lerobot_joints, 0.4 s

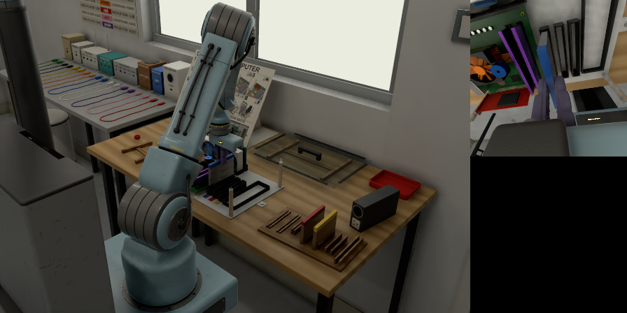R joints -11 38 28 110 -40 45 44, 475 249 109, 1 0 -100, 1 -100 0, 8. Torso joints 473. Base. Camera -359 -614 742, 64 61 -46, 69 -72 0
{"j1.pos": -10.8, "j2.pos": 38.2, "j3.pos": 28.0, "j4.pos": 109.7, "j5.pos": -39.6, "j6.pos": 44.9, "j7.pos": 43.8, "grip.pos": 11, "t1.pos": 472.7, "forward.pos": 0.0, "left.pos": 0.0, "turn_left.pos": 0.0}

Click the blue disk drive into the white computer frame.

{"j1.pos": -11.2, "j2.pos": 39.0, "j3.pos": 27.4, "j4.pos": 109.8, "j5.pos": -39.8, "j6.pos": 43.8, "j7.pos": 44.5, "grip.pos": 0, "t1.pos": 472.7, "forward.pos": 0.0, "left.pos": 0.0, "turn_left.pos": 0.0}
